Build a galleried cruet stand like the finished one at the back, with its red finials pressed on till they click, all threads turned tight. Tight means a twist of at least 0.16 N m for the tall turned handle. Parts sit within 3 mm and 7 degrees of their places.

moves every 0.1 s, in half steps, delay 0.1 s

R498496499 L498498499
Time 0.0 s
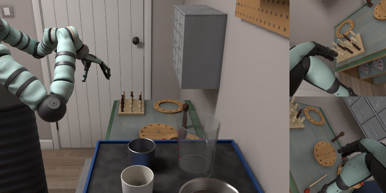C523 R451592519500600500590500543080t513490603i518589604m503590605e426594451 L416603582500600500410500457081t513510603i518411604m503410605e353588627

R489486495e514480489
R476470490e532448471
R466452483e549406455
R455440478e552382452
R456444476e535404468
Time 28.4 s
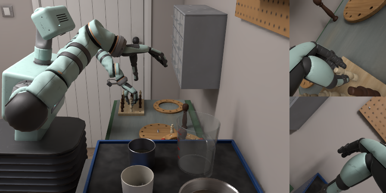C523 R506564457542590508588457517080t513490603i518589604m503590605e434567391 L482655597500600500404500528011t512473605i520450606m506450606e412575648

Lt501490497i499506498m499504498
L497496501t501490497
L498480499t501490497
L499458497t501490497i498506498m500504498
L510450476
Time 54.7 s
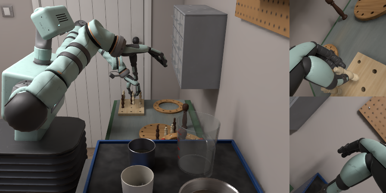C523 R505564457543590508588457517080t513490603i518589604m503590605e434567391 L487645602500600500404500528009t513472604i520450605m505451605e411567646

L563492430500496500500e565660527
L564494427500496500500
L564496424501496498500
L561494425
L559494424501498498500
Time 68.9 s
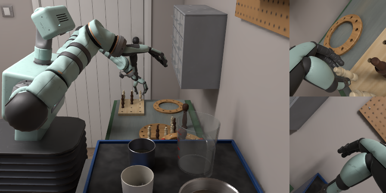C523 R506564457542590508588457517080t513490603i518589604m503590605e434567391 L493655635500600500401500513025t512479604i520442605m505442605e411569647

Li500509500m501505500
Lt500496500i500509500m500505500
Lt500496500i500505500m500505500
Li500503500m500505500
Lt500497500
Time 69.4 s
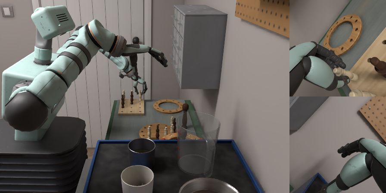C523 R506564457542590508588457517080t513490603i518589604m503590605e434567391 L493655635500600500401500513013t512474604i520450605m505448605e411569647

Lt501500500i500501500m500501500
Lt501496499i499502499m500501499
Lt501491498i499504499m499503498
Lt501489497m499504498
L498488499t500494498i500503499m500502499
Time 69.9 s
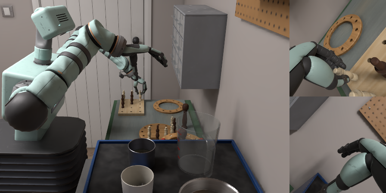C523 R506564457542590508588457517080t513490603i518589604m503590605e434567391 L493655635500600500401500513010t513473604i520451605m505450605e411569647

L498466499t500494499i499504499m500504499
L503450486
L516452454
L528464429
L537480415t500492497
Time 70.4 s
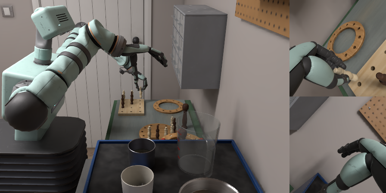C523 R505564457543590508588457517080t513490603i518589604m503590605e434567391 L496646628500600500401500514010t513473605i520451606m505450605e411567646

L539492410t500491497i500504498m500504498
L540494408t500490497i500505498e548616515
L541494406t500490497m500505498
L540494404
L539494406
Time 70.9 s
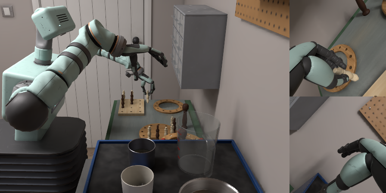C523 R506564457542590508588457517080t513490603i518589604m503590605e434567391 L507645603500600500401500513009t513472604i520452605m505450605e425596648

L539496406
L538496407
L538496407
L538496407t500492498i499504499m500504498
L539496406t500491497m500505498
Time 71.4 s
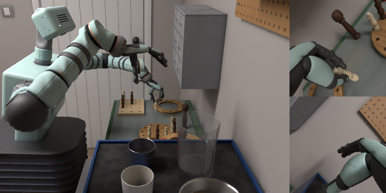C523 R506564457542590508589457517080t513490603i518589604m503590605e434567391 L518644577500600500401500513009t513472604i521452605m506450605e448609634

L537498409
L535504415t500490497
L527512431
L513526464
L502528492
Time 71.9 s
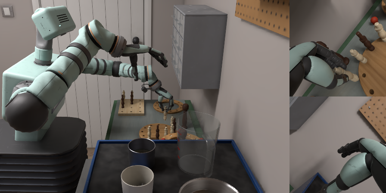C523 R506564457542590508589457517080t513490603i518589604m503590605e434567391 L527647554500600500401500513009t512472604i521452605m506450605e462615618

L499516502t500494498i499503499m499504498
hold
hold
hold
L497498501
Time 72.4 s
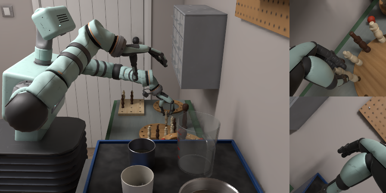C523 R506564457542590508588457517080t513490603i518589604m503590605e434567391 L528650554500600500401500513009t512473604i520452605m505450605e462616618

L497502501
L498506499
L498508499
L497508501
L497508501
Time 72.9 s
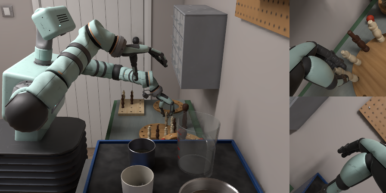C523 R506564457542590508588457517080t513490603i518589604m503590605e434567391 L528652554500600500401500513009t512473604i520452605m505450605e461617618

L497506501t500496499i499502499m500502499
L497504501t500499500i500501500m500501500
L497502501t500501500i500499500m500499500
Lt500501500i500498500m500498500
Lt500502500i500497500m500497500
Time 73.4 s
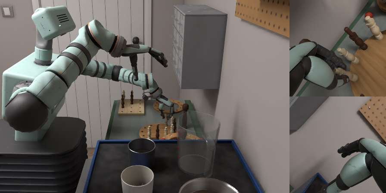C523 R506564457542590508588457517080t513490603i518589604m503590605e434567391 L528654554500600500401500513012t512474604i520451605m505450605e461618618

Lt500503500i500497500m500497500
Lt500506500i500492500m500494500
Lt500504500
Lm500496500
hold
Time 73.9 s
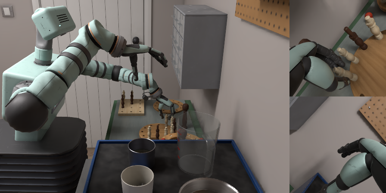C523 R506564457542590508588457517080t513490603i518589604m503590605e434567391 L528654554500600500401500513024t512479604i520443605m505443605e461618618

L497478501t501500500
L496454503
L480448519
L458454546500498500500
L439470566500496500500
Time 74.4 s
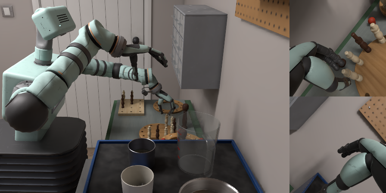C523 R506564457542590508589457517080t513490603i518589604m503590605e434567391 L525646557500600500401500513025t513479604i520442605m505442605e458613623

L429490577499496502500
L427500582499494502500
L427502582502494501500
L425502581502494501500
L425502581
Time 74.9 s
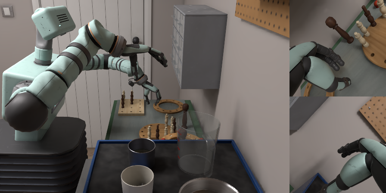C523 R506564457542590508588457517080t513490603i518589604m503590605e434567391 L507644578501600500400501508025t513479604i520442605m505442605e436603643

L424502583499496502500
L426502584499494502500
L427502582502492501500
L428502579502494501500
L428502576e462328437
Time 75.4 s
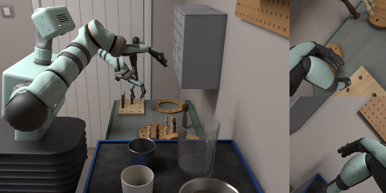C523 R505564458542590508588457517080t513490603i518589604m503590605e434567391 L487646601501600500400501503025t513479604i520442605m505442605e411565645

L425500577499496502500
L428508574499494502500
L437526565
L458538544500498500500
L482540518
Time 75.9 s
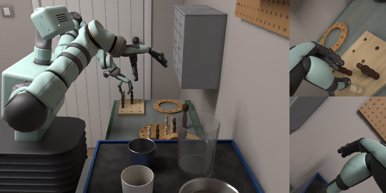C523 R505564457542590508588457517080t513490603i518589604m503590605e434567391 L470650621500600499400500500025t513479604i520442605m505442605e401552639

L496528505
hold
L499498497502500501500
hold
hold
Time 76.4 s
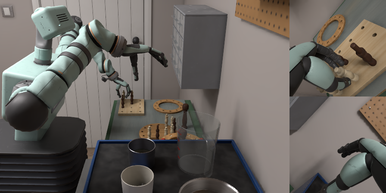C523 R506564457542590508588457517080t513490603i518589604m503590605e434567391 L469655622500600500400500499025t513479604i520442605m505442605e402555641

L498498499t500499500i500501500m500501500
Lt500495500i500505500m500505500
hold
Li500505500m500505500
Lt500496500i500505500m500505500
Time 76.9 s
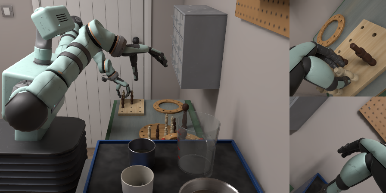C523 R506564457542590508588457517080t513490603i518589604m503590605e434567391 L469655622500600500400500499017t513475604i520446605m505446605e402555641

Lt500496500i500505500m500505500
Lt500496500
Lt500498499i499501499m500501499
Lt500494498i499502499m500502498
Lt501490496i499504498m500504497
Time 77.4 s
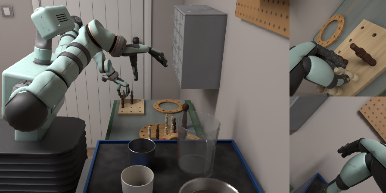C523 R506564457542590508588457517080t513490603i518589604m503590605e434567391 L469655622500600500400500499011t513473605i520450605m505450605e402555641

hold
L498482499i499506498m500505498
L498458499
L509450478
L523454449500502500500t500491498m500504499
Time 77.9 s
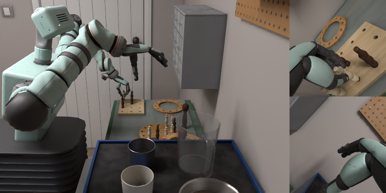C523 R506564457542590508588457517080t513490603i518589604m503590605e434567391 L469650621500600500400500499009t513472604i520450605m505451605e401549637

L538468427500504500500
L546484415500504500500
L544494410498504499500
L542496409499504497500
L538494412499504497500e543722567
